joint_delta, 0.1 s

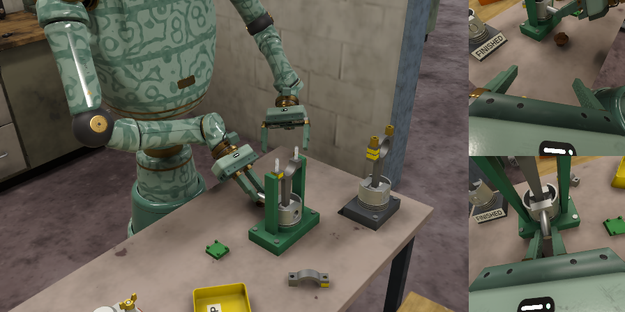R joints 29 17 -82 89 -2 -84 -63, 434 -47 872, 82 -2 -58, -3 -100 -1, 18. L joints -7 43 -32 103 84 -28 118, 344 169 875, 47 -67 -57, -87 -44 -20, 110. Torso joints 468. Base. Camera 1061 -758 1555, -60 61 -52, 73 69 -4

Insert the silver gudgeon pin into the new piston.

R515495501477504521494482 L504499499496503498500500 B500500500
